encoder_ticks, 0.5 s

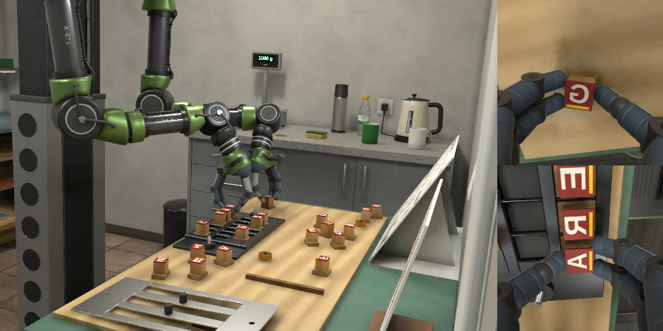R joints -51 -1 96 -28 -70 -128, 375 83 58, -6 1 -100, -100 -6 6, 19, tips 0 -19 145, 12 18 146, -12 16 147. L joints 19 -10 103 32 -104 52, 410 274 43, 24 6 -97, -31 -94 -14, 24, tips 0 21 146, 12 -20 147, -12 -20 147. Torso joints 766. Base. Camera 937 -1173 442, -37 91 -19, 92 39 5
1464,2041,3136,1733,1251,592,19,0,-19,145,12,18,146,-12,16,147,2268,1934,3216,2414,868,2639,24,0,21,146,12,-20,147,-12,-20,147,766,0,0,2048

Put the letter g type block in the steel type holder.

1464,2042,3128,1732,1257,596,4,0,-6,140,12,8,143,-12,5,143,2268,1935,3214,2414,868,2639,4,0,6,141,12,-9,144,-12,-7,143,766,0,0,2048
